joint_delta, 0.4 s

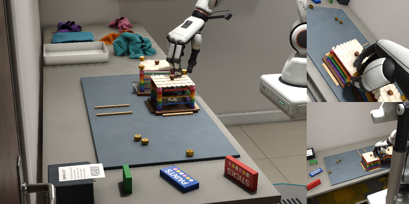R joints 26 -4 133 40 43 -100, 495 -84 139, 0 0 -100, 91 41 0, 26, tips 22 49 177, 34 105 178, 4 88 178, -14 57 93, -30 55 85. Torso joints 482. Base. Camera 981 1706 711, -18 -92 -36, -98 20 0

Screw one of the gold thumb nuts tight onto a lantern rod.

R504510491493521471496t498501499i500494500m504498500r500500500l500500500 B500500500
